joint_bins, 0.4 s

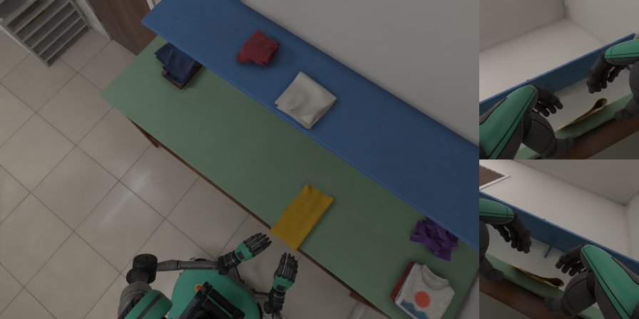R joints 29 44 -71 99 -110 -65 141, 498 -77 -6, 93 34 -14, 14 4 99, 52, tips 15 13 125, 21 80 125, 4 80 126, -13 81 122, -28 83 110. L joints 20 31 -58 96 -121 -55 139, 499 19 -6, 92 -35 -15, -14 5 -99, 52, tips 15 -13 124, 21 -80 126, 4 -80 125, -12 -81 121, -28 -83 109. Torso joints 167. Base. Camera 450 118 1219, 21 17 -96, 60 -80 0

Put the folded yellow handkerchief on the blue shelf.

136 122 130 118 130 133 134 138 128 128 128 128 128 128 128 128 128 128 128 128 128 128 128 138 123 129 117 130 131 134 137 128 128 128 128 128 128 128 128 128 128 128 128 128 128 128 128 128 128 128
